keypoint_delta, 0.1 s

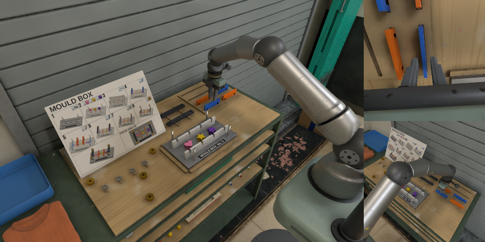R 157 722 1051, 0 100 0, 66 -1 -75, 21. Camera 807, 0 64 77, 100 0 0

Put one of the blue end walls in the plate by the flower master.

R500508502500500502500500502
